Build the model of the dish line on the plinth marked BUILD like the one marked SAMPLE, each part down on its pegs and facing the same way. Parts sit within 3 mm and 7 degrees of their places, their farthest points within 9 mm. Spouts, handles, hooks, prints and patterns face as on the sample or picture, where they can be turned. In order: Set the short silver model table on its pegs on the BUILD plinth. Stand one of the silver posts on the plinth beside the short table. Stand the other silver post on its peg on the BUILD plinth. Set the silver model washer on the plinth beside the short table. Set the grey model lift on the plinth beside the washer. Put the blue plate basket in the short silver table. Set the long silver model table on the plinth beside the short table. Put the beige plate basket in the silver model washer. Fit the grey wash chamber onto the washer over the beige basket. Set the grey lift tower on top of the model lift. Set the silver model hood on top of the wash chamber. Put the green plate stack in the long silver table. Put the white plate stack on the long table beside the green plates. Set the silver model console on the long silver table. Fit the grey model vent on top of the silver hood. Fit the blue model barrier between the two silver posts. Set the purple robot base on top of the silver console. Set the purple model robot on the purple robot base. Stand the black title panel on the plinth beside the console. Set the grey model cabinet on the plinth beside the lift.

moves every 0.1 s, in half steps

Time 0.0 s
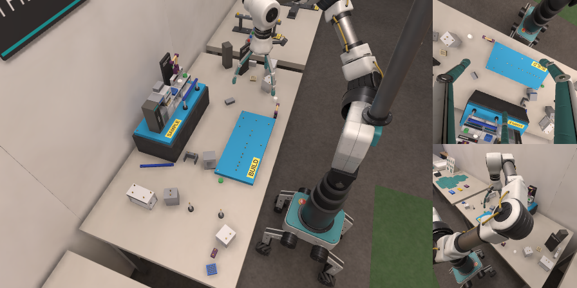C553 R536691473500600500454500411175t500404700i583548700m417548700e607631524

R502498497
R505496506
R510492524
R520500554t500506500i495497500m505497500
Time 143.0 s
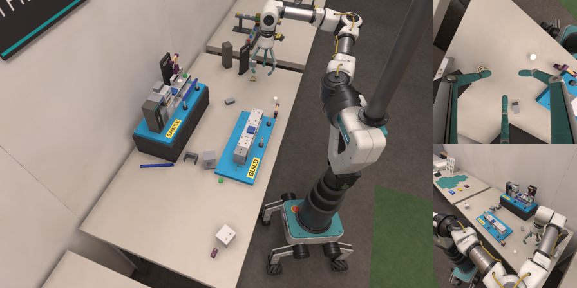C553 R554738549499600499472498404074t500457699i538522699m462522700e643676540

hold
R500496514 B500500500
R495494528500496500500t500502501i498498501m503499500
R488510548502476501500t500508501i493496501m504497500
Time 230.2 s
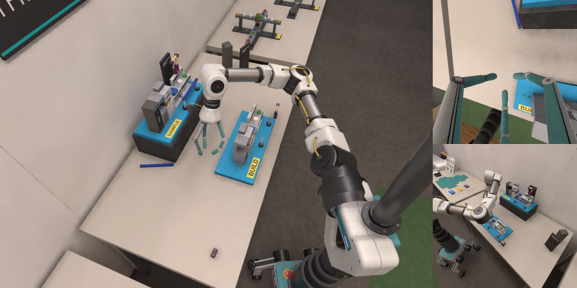C553 R481727411485594469570532564044t500471699i525515700m476514699e573683461

R474510444488490499500e455540495
R474508440490488497500e447530492
R474506437492488497500e442522488
R473500434495486497500e441514487
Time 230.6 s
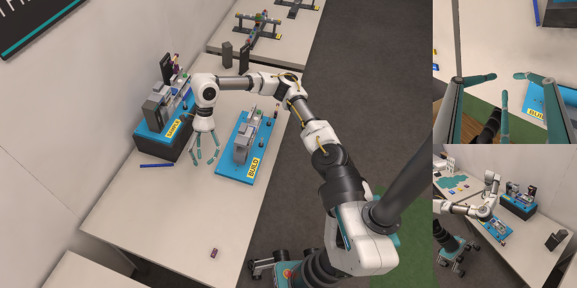C553 R476729400490592462566535566044t500471699i525515700m476514699e563690459

R476496434498486496500e440510484
R476492434500484497500e437500482
R478490435501484496500e438492480
R480486439505484496500e441484480
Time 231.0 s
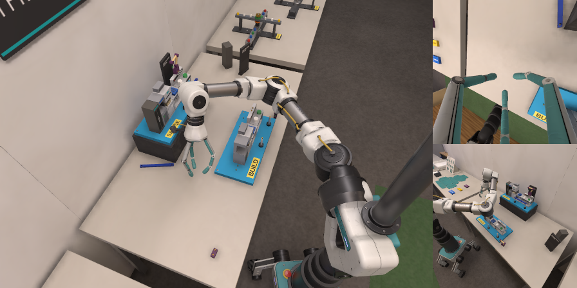C553 R472728389496592461560533573044t500471699i525515700m476514699e551691456

R482482443507486497500e439476476
R484480447508486499500e448468477
R486478451511486498500e449464475
R487476456513488499500e450462474
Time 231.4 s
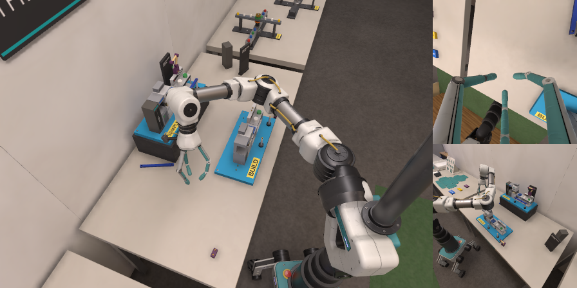C553 R469725380501594467554528580044t500471699i525515700m476514699e540685451

R488476462514488500500e454460475
R489474467514490500500e463454476
R491472474517492500500e470446476
R492470480517494500500e475446477
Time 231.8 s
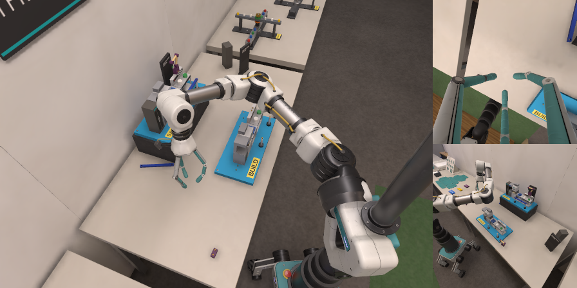C553 R466721375503597476549520585044t500471699i525515700m476514699e532677446

R493472483516494502500e476452478
R492474487516496502500
R493474493516496502500
R496472495516498502500e491452481
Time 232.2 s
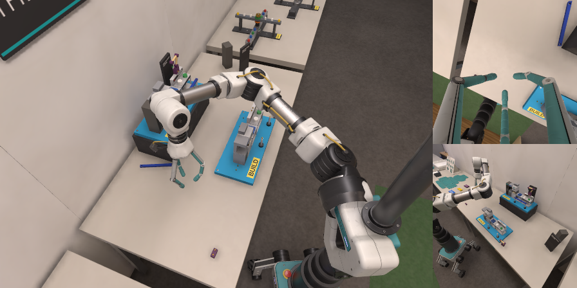C553 R465717374503599486546511588044t500471699i525515700m476514699e528669442

R497474498515498503500e497446483
R496474499515500503500e499450484
R497476500513500502500e498462486
R499478502512500501500e498466486
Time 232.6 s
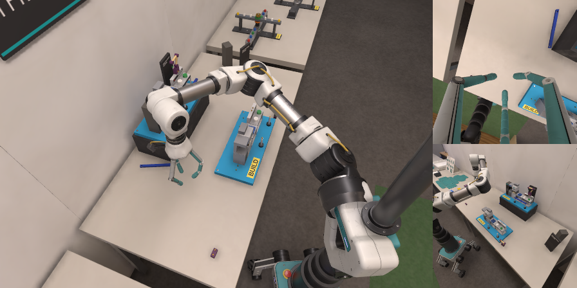C553 R464713375501600494546504589044t500471699i525515700m476514699e527660439

R499480502509500501500e501474491
R500484500508500503500e502482494
R500486500506502502500e502488497
R502490501e502488497
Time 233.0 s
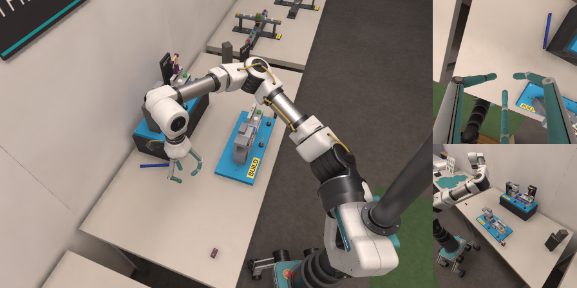C553 R463711376500600499547501589044t500471699i525515700m476514699e527655437

R501492498504500501500
hold
hold
hold
R503498500
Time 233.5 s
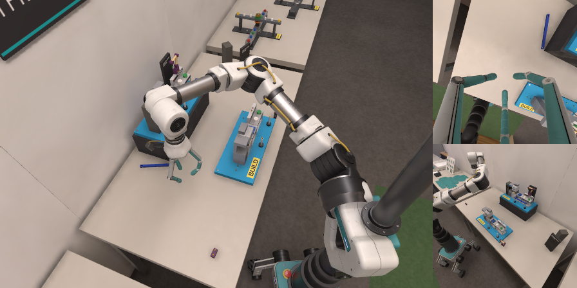C553 R463710376500600500546500589044t500471699i525515700m476514699e527653436

hold
hold
R504498498
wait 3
R493498510
R481502523t500502500i498498500m502499500
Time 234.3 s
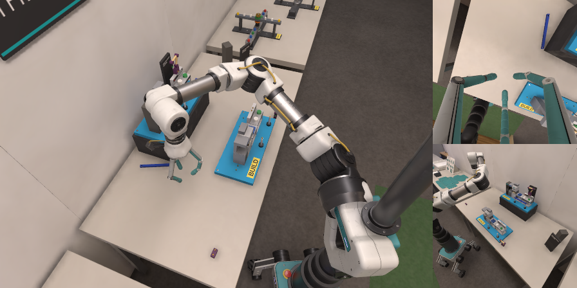C553 R463710376500600500546500589044t500471699i525515700m476514699e527654436

R462522546502500501500t500504500i496497500m504498500
R446544565504500501500t500504500i496497500
R436566579510502503500t500504500i495497500m503498500
R429580585518502503500t500504500i495497500m503498500
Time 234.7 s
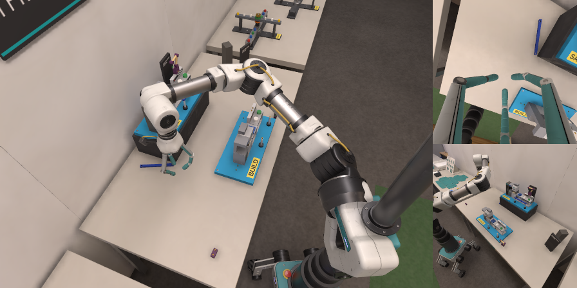C553 R454717388500600503547498588034t500476699i520511700m480512699e526657437

R427586588519502504500t500504500i495497500m503498500
R428590586521502505500t500504500i495497500m503498500
R428590586521502505500t500504500i495497500m503498500e472528485
R430592587521500505500t500504500i495497500m503498500e465524477
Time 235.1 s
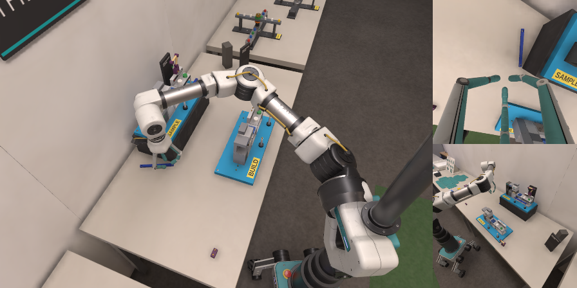C553 R441734405499599514548488587023t500482699i513508700m483509699e521662435

R428592586521500505500t500504500i495497500m503498500e461528475
R431594583521500505500t500504500i495497500m503498500
R438590576516502504500t500504501i495497500m503498501
R445584566512502504500t500504501i495497500m503498501
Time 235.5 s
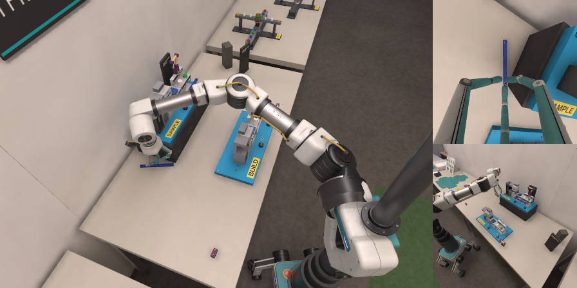C553 R428751421497597526549479585011t500487700i507504700m487507699e514668430

R462568546t500505500i495497500m504498500
R477550528t500506500m505497500
R492526511t500506500m505497500
Rt500506500m505497500
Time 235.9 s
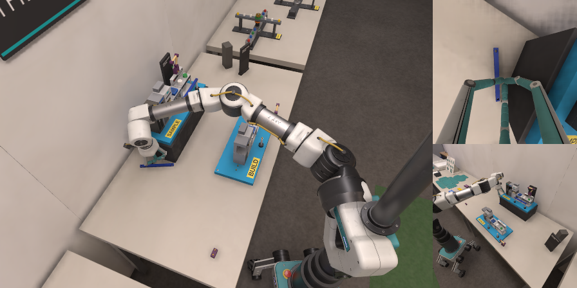C553 R422761428497596529549477584001t500493700i503502700m492504700e510674427

Rt500505499m506497499
Rt500506497i494496497m506497497
Rt500507497i493495497m507496497
hold
Ri493495497
R502496497
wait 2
R504508498t500506498
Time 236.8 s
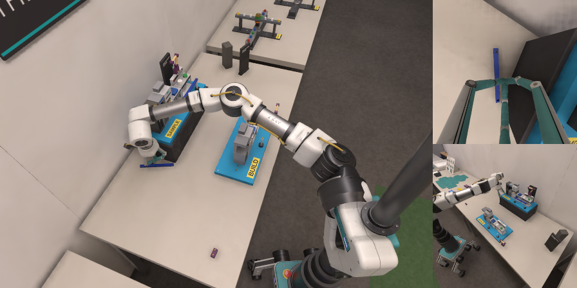C553 R422762428496596529549477584000t500495700i504503700m494503700e511674427

R504518498
R504524498
R503520500502498501500t500505498i494496497
R504516498
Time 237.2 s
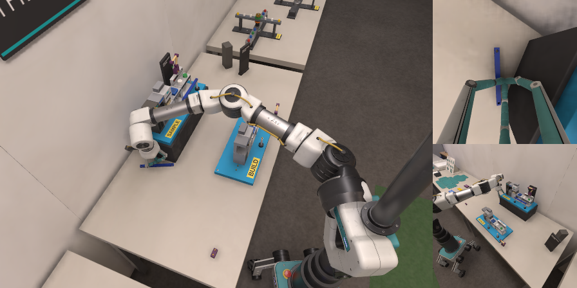C553 R422766428496596529549477584000t500495700i504503700m494503700e510675427

R504512498
hold
R502502497
R503498490
